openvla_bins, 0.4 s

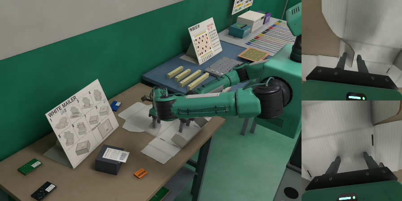R 197 156 1960, -16 82 56, 57 -39 73, 75. L 34 133 1900, -7 83 56, 57 -43 70, 34. Base. Camera 1152, 9 -85 -52

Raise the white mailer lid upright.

128 128 128 128 128 128 174 104 131 104 105 135 117 64 128 128 128
